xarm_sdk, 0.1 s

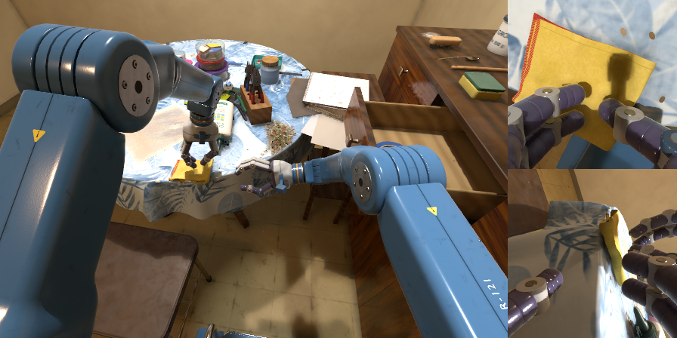R 600 113 769, -9 97 -21, 25 23 94, 45, tips 0 -32 145, 12 31 146, -12 31 146. L 617 248 807, -8 21 -98, 36 -90 -22, 10, tips 0 14 145, 12 -14 147, -12 -13 147. Head 9 47. Camera 154 11 1320, 66 10 -74, 15 -99 0
right.set_servo_cartesian([599.7, 113.3, 768.7, 102.6, -15.2, -178.0])
right.set_gripper_position(306)
right.move_thumb(0.0, -31.8, 145.4)
right.move_index(11.5, 30.6, 146.5)
right.move_middle(-11.5, 30.6, 146.5)
left.set_servo_cartesian([617.3, 248.2, 806.9, -167.3, -0.2, 21.9])
left.set_gripper_position(67)
left.move_thumb(0.0, 13.6, 145.4)
left.move_index(11.5, -13.8, 146.6)
left.move_middle(-11.5, -13.2, 146.7)
head.move(8.6, 47.0)

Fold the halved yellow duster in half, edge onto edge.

right.set_servo_cartesian([599.7, 113.7, 768.8, 102.6, -15.2, -178.0])
right.set_gripper_position(308)
right.move_thumb(0.0, -32.3, 145.4)
right.move_index(11.5, 30.8, 146.4)
right.move_middle(-11.5, 30.8, 146.4)
left.set_servo_cartesian([616.6, 244.7, 791.6, -167.1, -0.5, 22.2])
left.set_gripper_position(53)
left.move_thumb(0.0, 12.9, 145.4)
left.move_index(11.5, -12.8, 146.6)
left.move_middle(-11.5, -11.6, 146.2)
head.move(8.5, 47.0)
